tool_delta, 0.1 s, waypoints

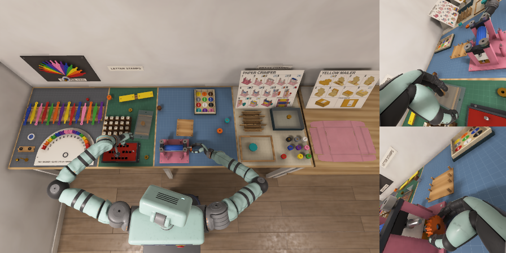R 21 1368 375, -98 17 -10, 0 50 87, 31, tips 12 17 104, 20 61 105, 5 61 105. L -370 1221 383, -1 100 0, -64 0 -77, 38, tips 13 -14 104, 20 -64 105, 5 -64 105. Base. Camera 1420, 0 93 37, 100 0 0

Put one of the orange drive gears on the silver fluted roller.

R502500510500499500486t503525492i499486497m501488496 L500501500500500501501t500500500i500500500m500500500 B500500501
